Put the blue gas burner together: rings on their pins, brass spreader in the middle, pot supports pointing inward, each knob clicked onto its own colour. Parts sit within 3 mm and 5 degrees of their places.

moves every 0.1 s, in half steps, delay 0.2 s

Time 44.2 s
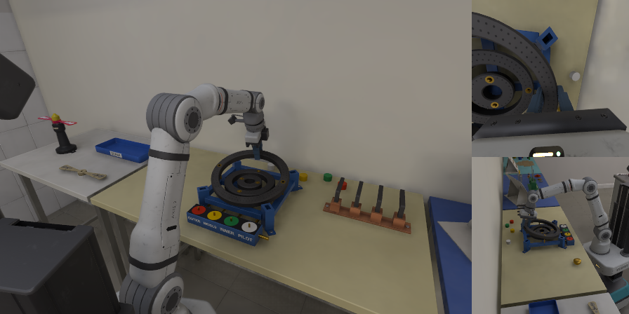C525 R517610483512597523534474591027e466539389

R500506500497500503500
R501504501499500501500
R500504503499500501500
R500504503499498501500
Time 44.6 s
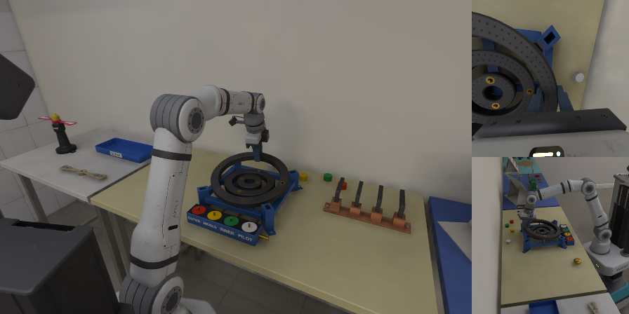C525 R518612483510598519535479591027e467541392

R500504503499498501500
R500506503499498501500
R500504503500500500500
R501504504500500500500
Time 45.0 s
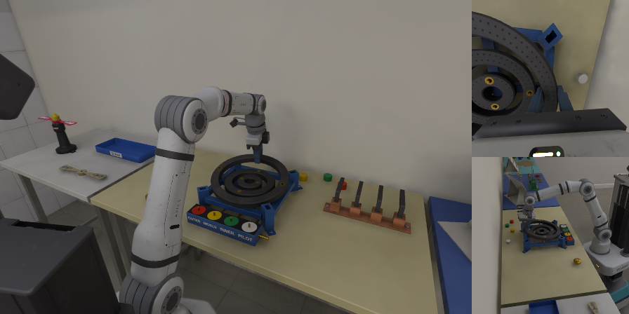C525 R518614484508599515535483592027e468542395

R501504504499500499500
R501506504499500499500
R501504504500500500500
R501504504500500500500
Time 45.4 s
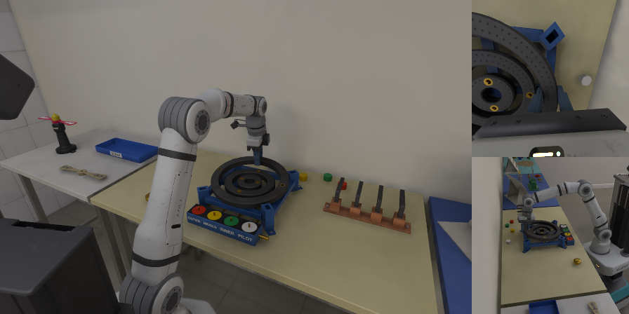C525 R517617484507599511535488593027e469543397

R501504504500500500500
R501504504500500500500
R501504504500500500500
R501504504500500500500
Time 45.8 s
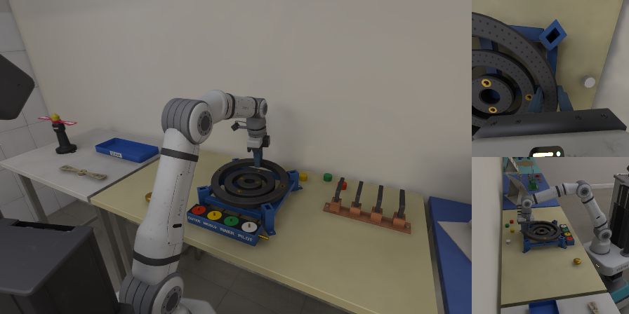C525 R518619484505600508535491593027e471545399

R501504504500500500500
R501504504500500500500
R501504504500500500500
R501504504500500500500
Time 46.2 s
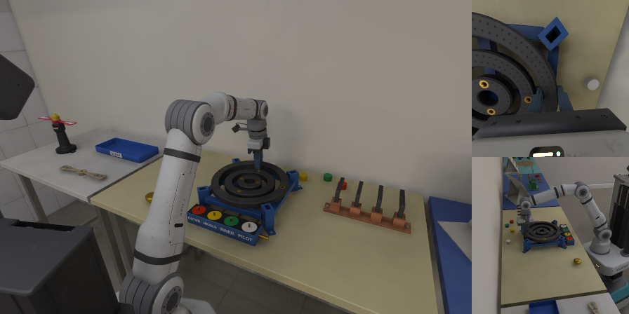C525 R518622484504600504535495594027e472546401

R501504504500500500500
R501504504
R501504504501500499500
R500502503
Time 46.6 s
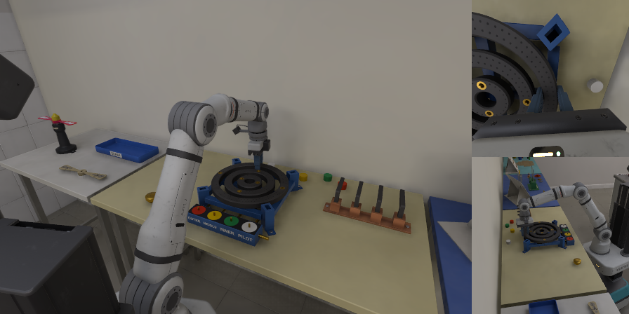C525 R518624484503600501535498594027e473547403

hold
R500496500
R501496501
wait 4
R500500503499500501510
R500500503499500501509
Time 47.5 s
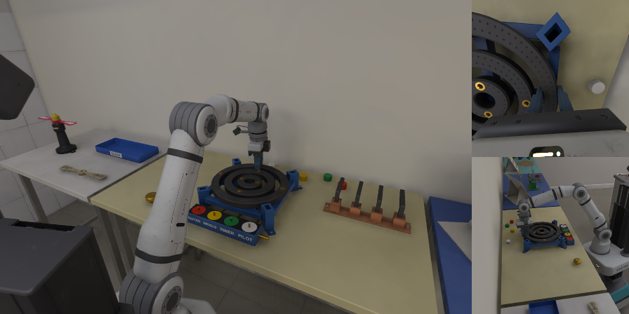C525 R518625484503600500535499594027e473548404

hold
R501500501
R500494500
R500480500
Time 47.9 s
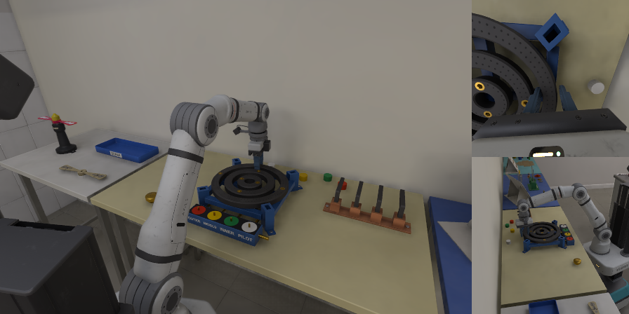C525 R518624484502600499535500594036e473548405

R489462497
R462444488501496501500
R430442479501490501531
R398464470500484500500
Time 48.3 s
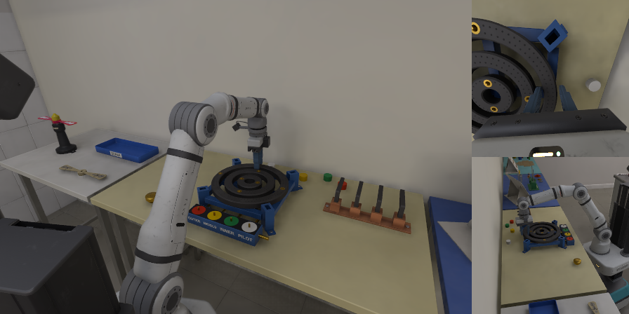C525 R514617484502600500534500594036e471546402

R377492465499482501500
R369502462499480501500
R370502460499480501500
R369502462499480501500
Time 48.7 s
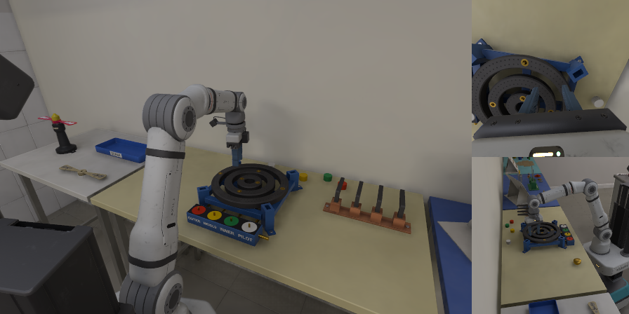C525 R490613476502600500522500598056e459538390

R369502462500480503500
R369502464500480503500
R367502463499480501500
R367502463499480501500
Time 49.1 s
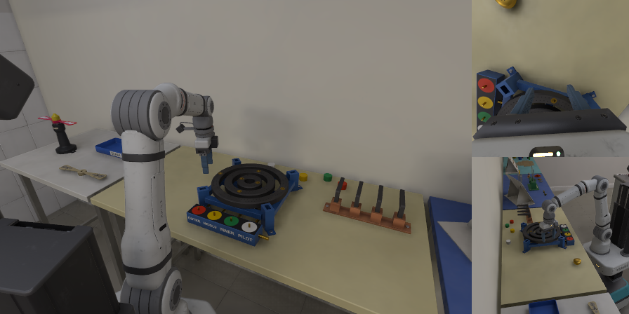C525 R462614468501600500507500600067e449534379

R369502462500480503500
R370502463500480503500
R376512466500482503500
R397534472499486501500
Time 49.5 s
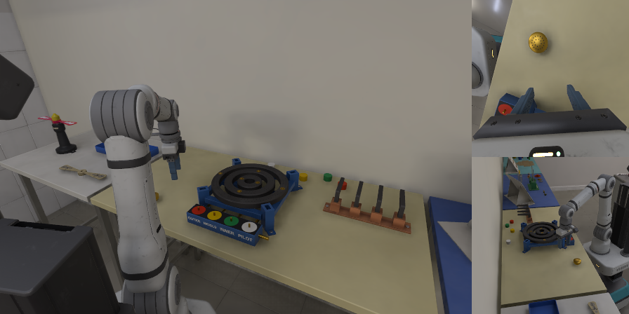C525 R434614460501600500492500600067e444533371

R426550480499490501500
R459552491
R486540496501498501500
R499522501
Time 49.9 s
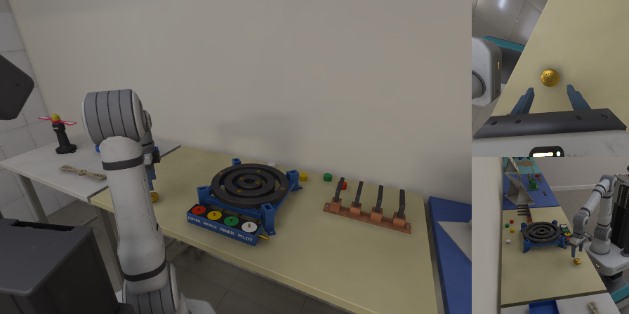C525 R418623455501600499484501599067e442533372

hold
R500500500499500501500
hold
R500500500
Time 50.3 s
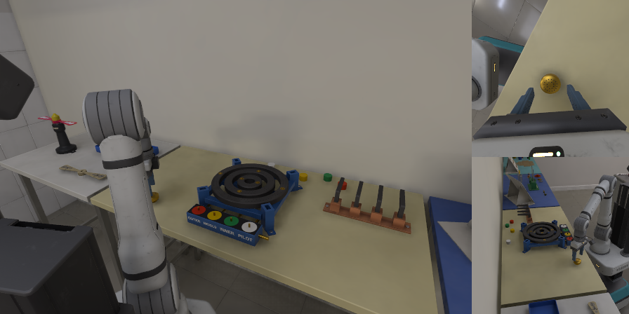C525 R418626455500600500484500599067e441533372

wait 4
R500502500
hold
hold
R499500499
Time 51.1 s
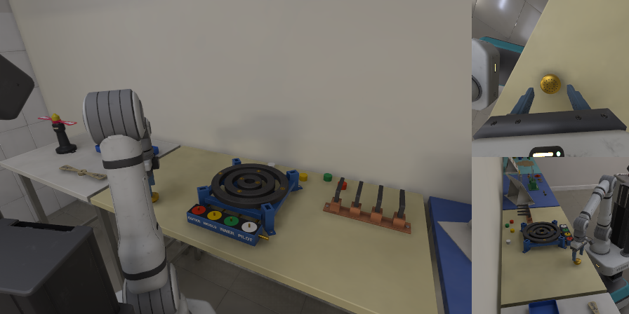C525 R418626455500600499484501599067e441533373

hold
hold
R500506500
R500514500
R499526501
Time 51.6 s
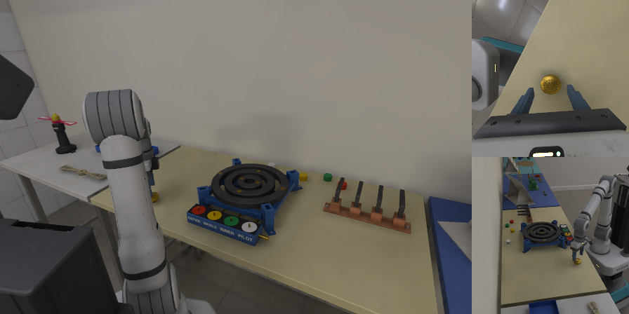C525 R417627455500600500484500599067e441533373

R499534501500500500469
R500532500
R500522500
hold
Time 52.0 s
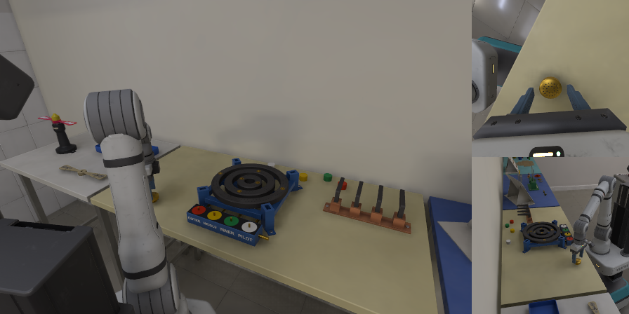C525 R417632455500600499484501599065e441533375

R500502500
hold
hold
R500484500
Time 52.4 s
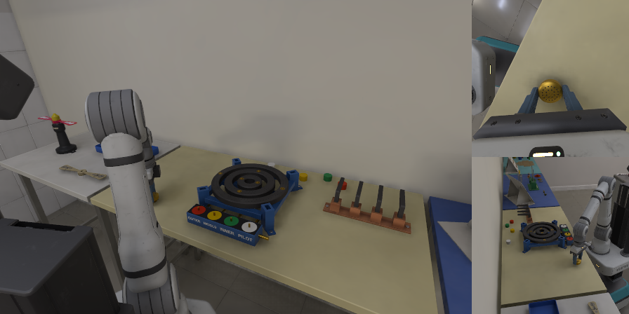C525 R417634455500600499484501599048e440534376

R504466499
R521436500
R544416501
R578416500
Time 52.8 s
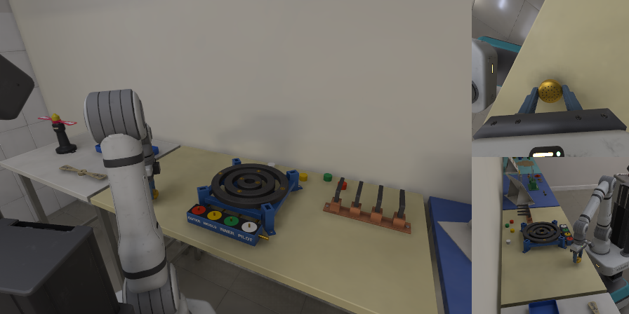C525 R419627455500600499484501599048e442533373

R606434499
R623456500501498499500
R630472499
R633484499
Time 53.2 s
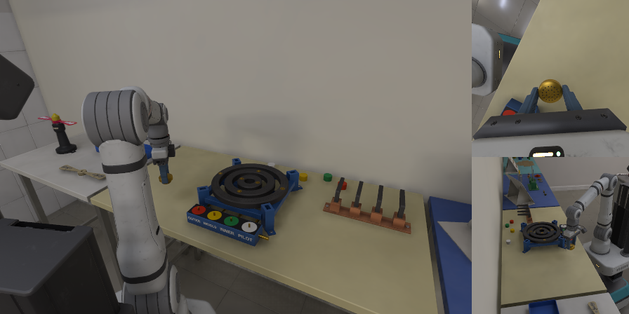C525 R440613455500600500483500599048e446532365

R636492499
R637494500
R636494499499498499500
R636496499
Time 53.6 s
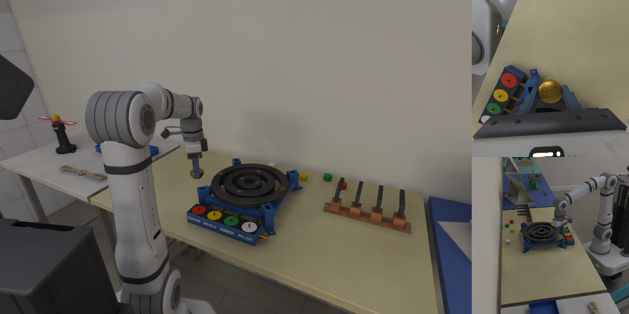C525 R468610455500600500483500599048e449532366

R635500500
R623504500
R606510499
R575518500
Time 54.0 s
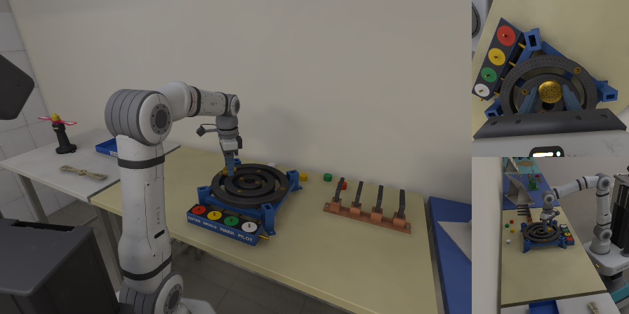C525 R496610455500600500482500598048e455533374

R542522502
R517516501
R506508500
R500502500
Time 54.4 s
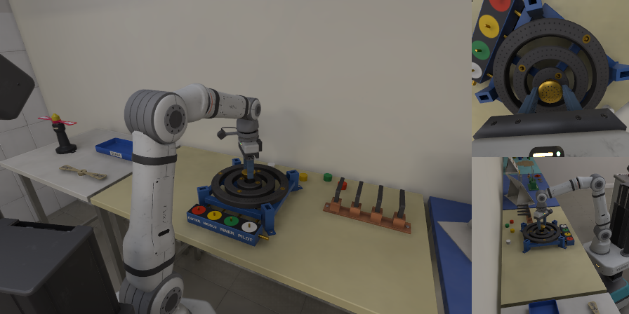C525 R507614455500600500482501598048e460535378

hold
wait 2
R500502500
R500506500501500501500
R500510500
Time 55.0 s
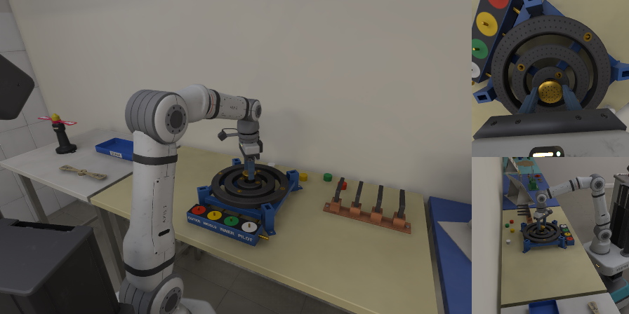C525 R507614455501600500482500598048e460535378

R500510500
R499508501
R499508501
R500508500
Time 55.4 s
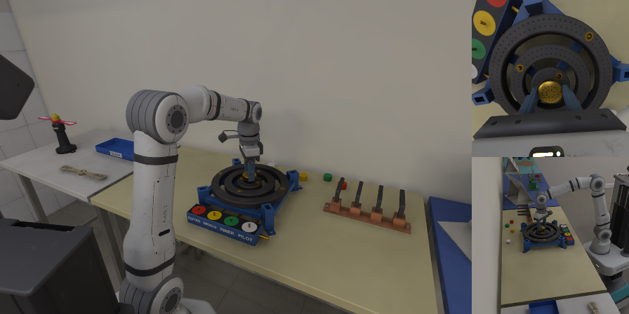C525 R507616455500600500482500598048e460535378

R500508500
R500508500
R500508500
R500508500
